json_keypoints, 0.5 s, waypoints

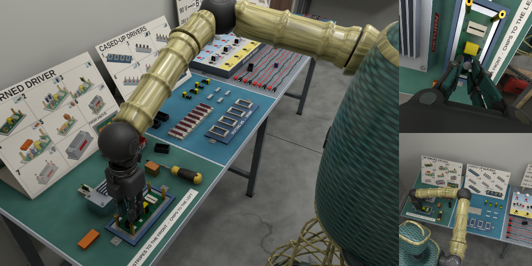R 588 280 56, -1 0 -100, -100 3 1, 19. Base. Camera 197 647 726, 37 -69 -62, -87 -49 3
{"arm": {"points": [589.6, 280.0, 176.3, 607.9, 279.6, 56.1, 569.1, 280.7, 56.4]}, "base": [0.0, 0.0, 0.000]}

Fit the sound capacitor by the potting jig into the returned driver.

{"arm": {"points": [590.1, 279.4, 164.3, 605.5, 279.2, 44.1, 572.5, 280.1, 44.4]}, "base": [0.1, 0.0, 0.000]}
